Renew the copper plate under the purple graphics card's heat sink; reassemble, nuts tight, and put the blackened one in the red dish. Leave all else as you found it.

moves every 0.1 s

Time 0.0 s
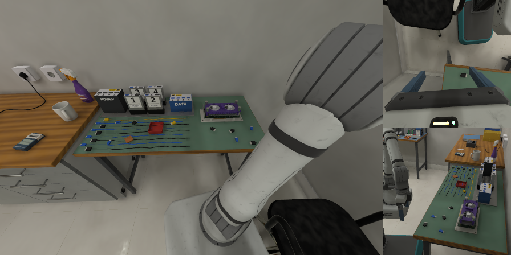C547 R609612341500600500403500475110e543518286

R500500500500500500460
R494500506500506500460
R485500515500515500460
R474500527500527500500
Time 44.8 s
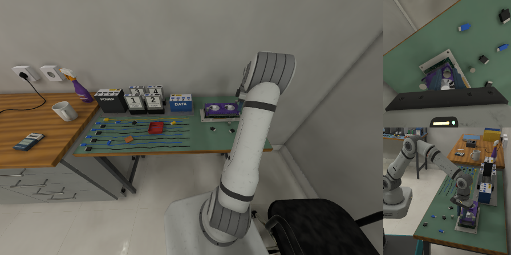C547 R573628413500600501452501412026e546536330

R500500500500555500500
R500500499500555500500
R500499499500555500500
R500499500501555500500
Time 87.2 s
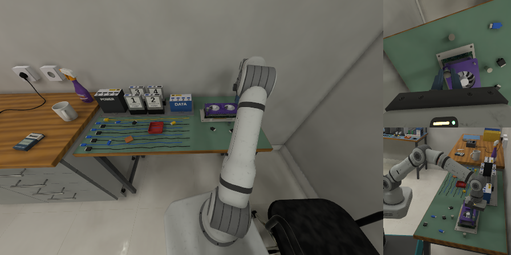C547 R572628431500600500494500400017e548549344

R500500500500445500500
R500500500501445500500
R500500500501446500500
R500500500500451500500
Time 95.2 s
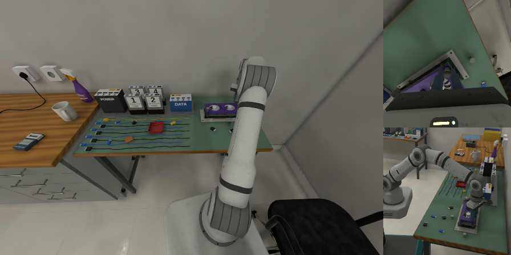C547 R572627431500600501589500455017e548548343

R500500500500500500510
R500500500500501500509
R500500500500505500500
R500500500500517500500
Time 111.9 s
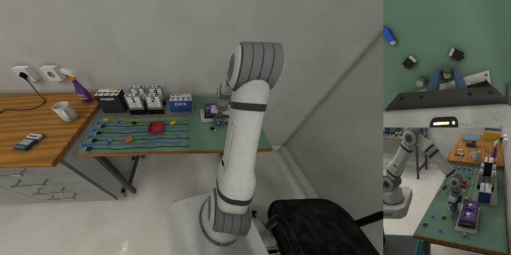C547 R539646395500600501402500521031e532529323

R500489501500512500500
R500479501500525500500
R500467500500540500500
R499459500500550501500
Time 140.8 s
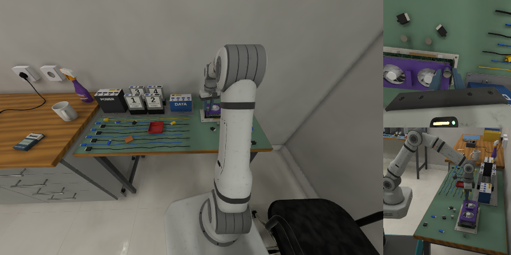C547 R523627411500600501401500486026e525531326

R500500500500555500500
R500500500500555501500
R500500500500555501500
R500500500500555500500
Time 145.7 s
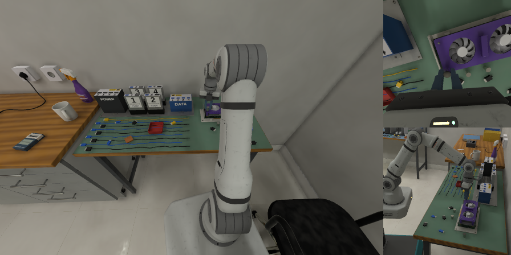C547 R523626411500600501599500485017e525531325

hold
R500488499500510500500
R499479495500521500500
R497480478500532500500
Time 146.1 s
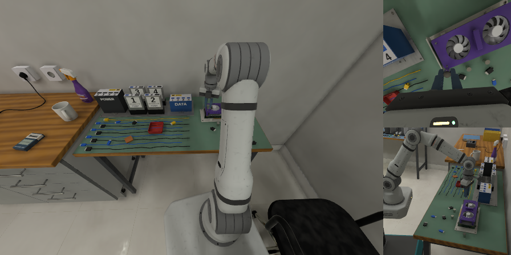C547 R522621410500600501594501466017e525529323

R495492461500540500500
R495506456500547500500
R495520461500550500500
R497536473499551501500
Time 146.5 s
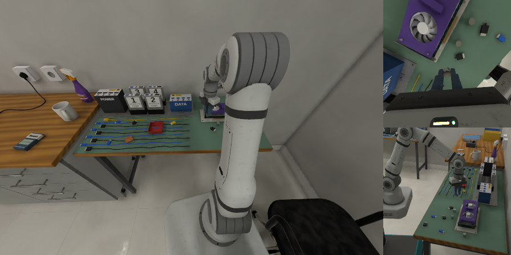C547 R520625393500600501553501415017e525523311

R498544483499550501500
R499545492500544500500
R499539497500535500500
R500528499500521500500
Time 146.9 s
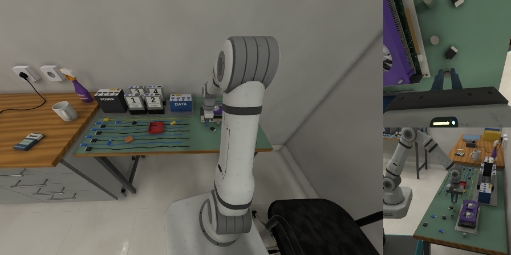C547 R520642390500600501498501400017e524525316

R501517500500509500500
R500507500
hold
hold
R500502500500500500515
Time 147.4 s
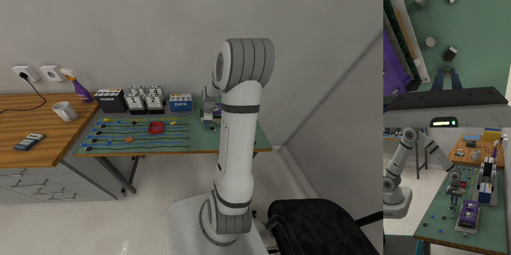C547 R520645390500600501494501400017e524527318

hold
hold
hold
hold
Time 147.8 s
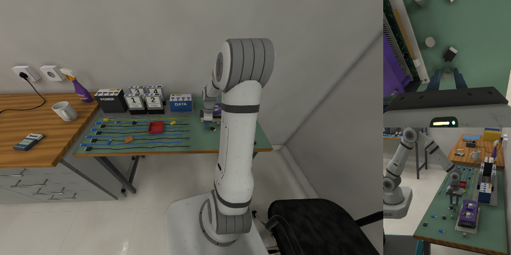C547 R520645390500600501494501400032e524527319

hold
R500494500500503500500
R500483500500509500500
R501470501500517500500
R504458504500526501500
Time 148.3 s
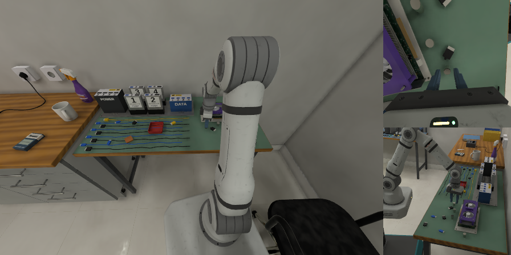C547 R520639390500600501482501402032e524525315

R509454511500533501500
R516457518500538500500
R523466526500539500500
R529476532499538500500
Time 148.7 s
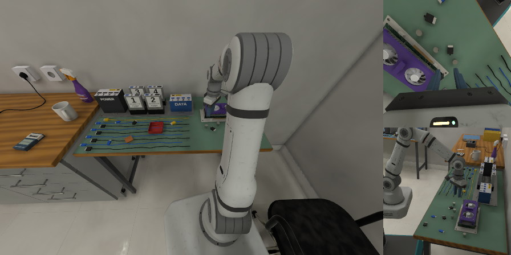C547 R526622397500600501436501423032e527524312

R533485536500536500500
R535493538500533500500
R534500538500532500500
R533508538500533500500
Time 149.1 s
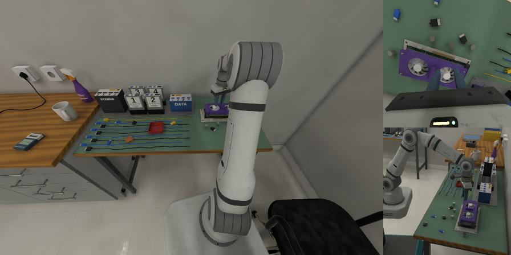C547 R540618412500600500407500463032e532530324

R526516530500530500500
R516523517500522500500
R506524506501513500500
R501521501
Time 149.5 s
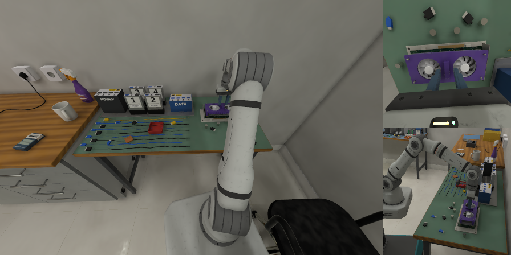C547 R547626421499600500400499495032e536537334

R500514500
hold
hold
hold
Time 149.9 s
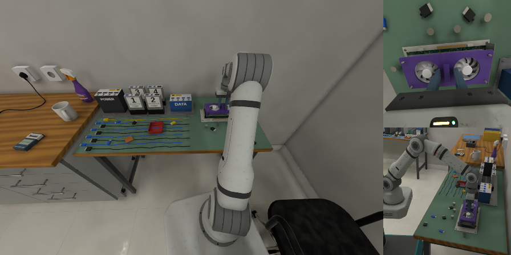C547 R547630421500600501400500496032e536538335

hold
R500500500500500500468
hold
hold
hold
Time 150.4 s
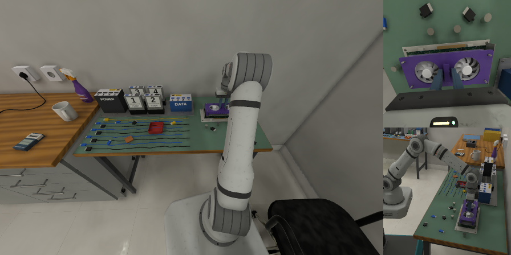C547 R547630421500600501400500496017e536538335

hold
hold
R500494500
R500484500
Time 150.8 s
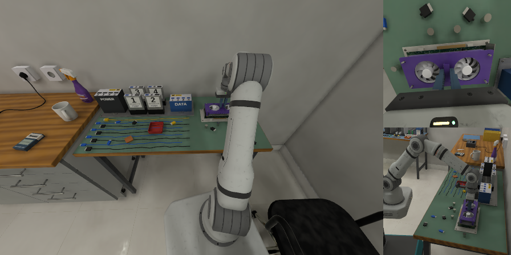C547 R547629421500600501400500496013e536538334

R500475500
R500470499
R500469500
R500468500
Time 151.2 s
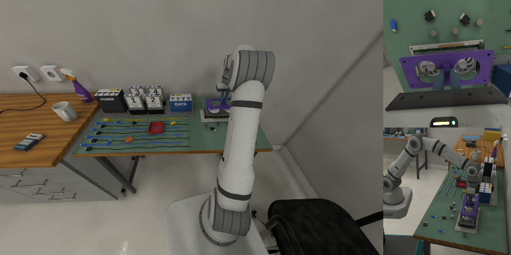C547 R547618421500600501400500496013e535535331

R491475494500495500500
R475485484500486499500
R460493475500478499500
R452497471500474500500
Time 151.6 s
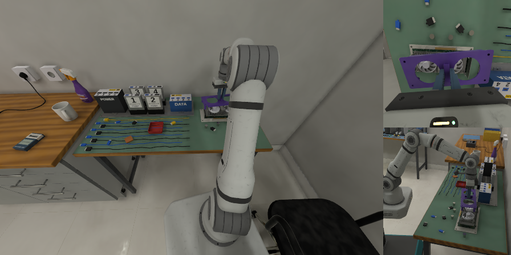C547 R538611415500600501402501479013e531530325

R451499470499474501500
R451500470499474500500
R450501470500473500500
R450502469500472500500
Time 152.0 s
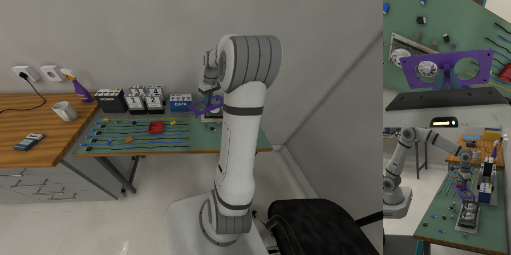C547 R518611403500600501417501444013e524524314

R451504469500472501500
R452508470499471501500
R453513471499469500500
R454518472500468500500
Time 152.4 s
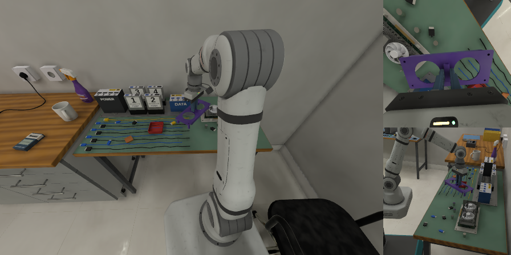C547 R498615390500600501448501415013e518522306

R460526476500468500500
R471533482500469501500
R483535490500476501500
R493529496500488500500
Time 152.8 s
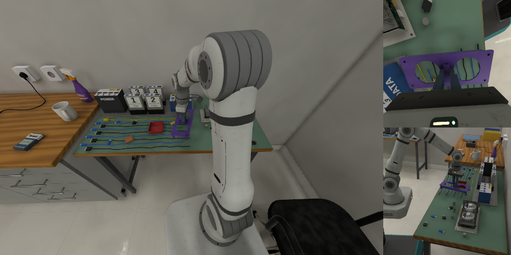C547 R485627382500600501488501401013e514522306

R498523499500497500500
R500521500
R501519500
R501515500500500500500
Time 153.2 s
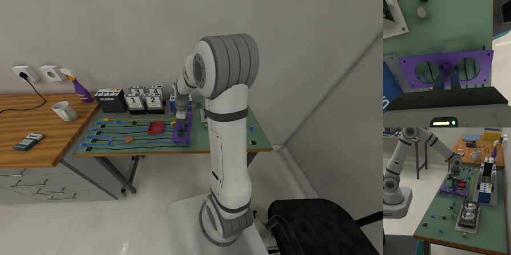C547 R485636382500600501490501400013e512524311

R500509500
hold
hold
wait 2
R500501500500500500540
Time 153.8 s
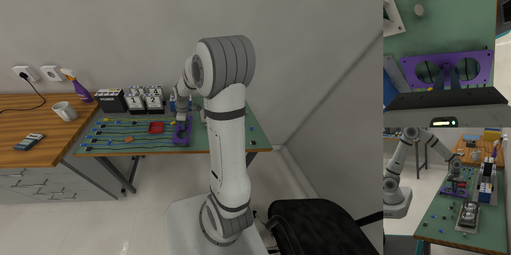C547 R485639382499600500491500400013e512525312

R500501500500500500540
R500501500500500500540
R500500500500500500540
R500499500500500500533
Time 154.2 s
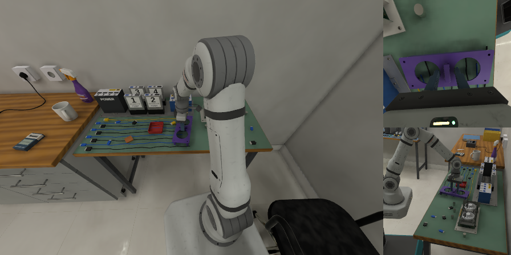C547 R485639382499600500491500400042e512525312

hold
hold
hold
R500497500
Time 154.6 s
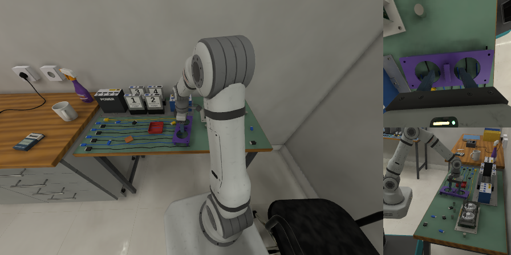C547 R485639382499600500491500400062e512525312

R501486500
R502472501
R508459504500499500500
R517453510500498500500
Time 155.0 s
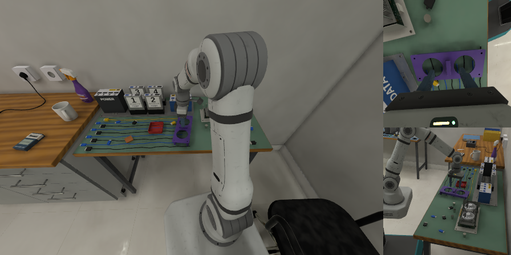C547 R487626383499600500492500400062e514523308

R529456517500497500500
R538464523500497500500
R544476527500497499500
R548484529500498499500
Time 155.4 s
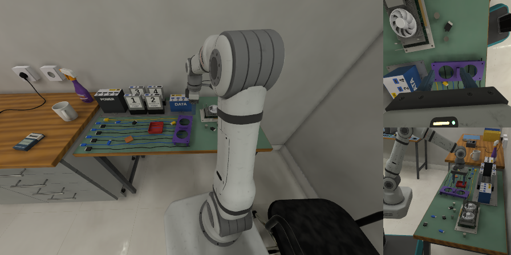C547 R503613393500600501496501400062e519522307

R549492530500498499500
R550496531500498500500
R550499531500498500500
R551500531501498500500
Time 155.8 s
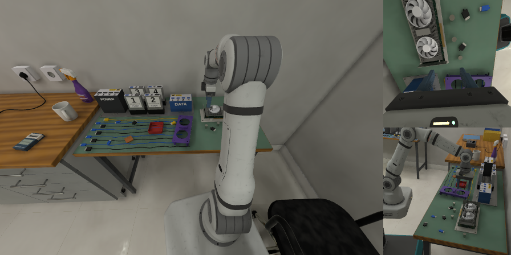C547 R523611406499600500499500400062e525525316

R551500531501498499500
R550502530500498499500
R545514528500498499500
R538529523500498500500
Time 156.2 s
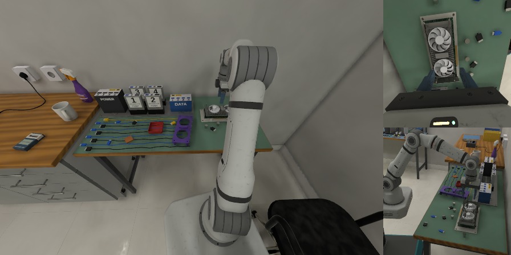C547 R543615418500600500502500400062e532532327

R524542515501498500500
R511548507
R502540501501499499500
R500527500
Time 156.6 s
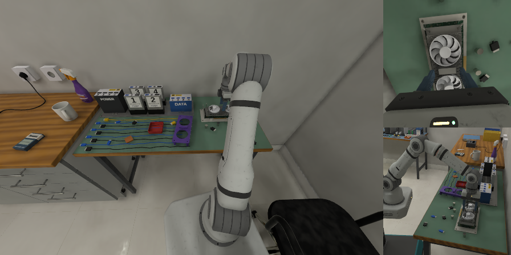C547 R548632421500600501504501400062e536538335

R500513499
R500504500500500500500
hold
hold
R499500500500500500460
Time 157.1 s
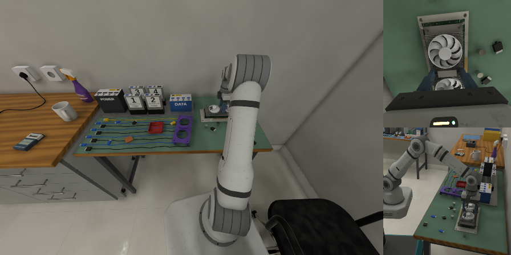C547 R548634421500600501504501400062e536539336

R499500500500500500460
R500500500500500500460
R500500499500500500460
R500499499500500500460
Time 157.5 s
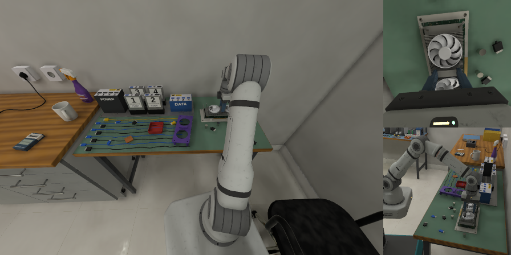C547 R547634421500600501504501400045e536539336

R500499500500500500490
R500498500500500500490
R500490500500500500490
R500480500
R500472500
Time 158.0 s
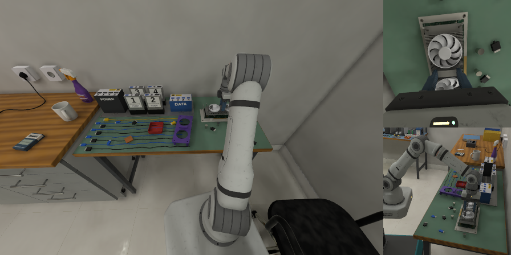C547 R547631421500600501504501400045e536538335

R500469499
R500466499
R499463498
R496459490500501500500
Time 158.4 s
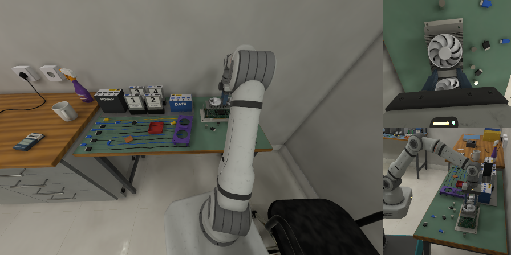C547 R547617421500600501504501400045e535535331

R492459480
R486470466500502500500
R482486456500503500500
R479496451500504500500
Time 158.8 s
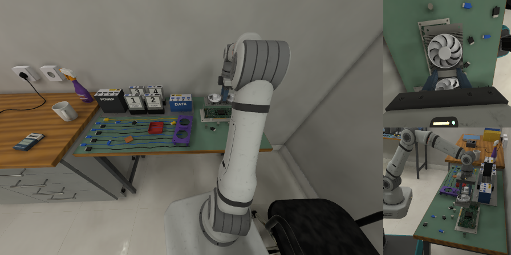C547 R542606408500600501501501400045e532527318

R479498449500504500500
R480501449500504500500
R480505450499503500500
R481514453499503501500
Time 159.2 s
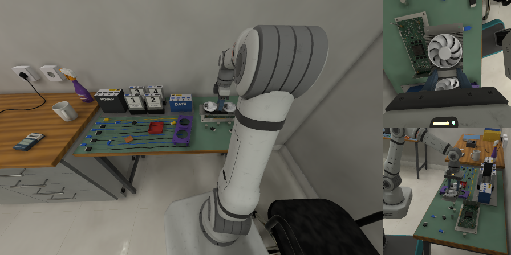C547 R534607388500600501495501400045e528519299

R482523457499503501500
R485534465500503500500
R488541473500502500500
R492547481
